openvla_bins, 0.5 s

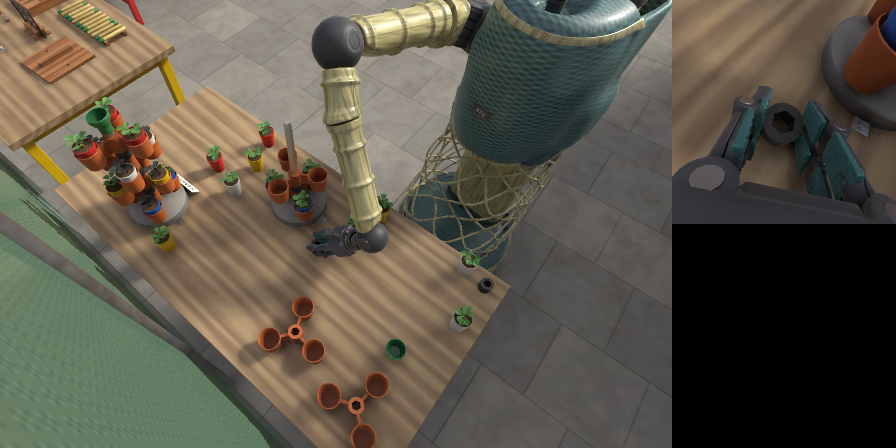R -55 63 1231, -66 12 74, 39 -79 47, 36. Base. Camera 1129, 0 -50 -86

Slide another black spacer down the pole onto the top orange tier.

127 114 106 129 128 127 61 128 128 128
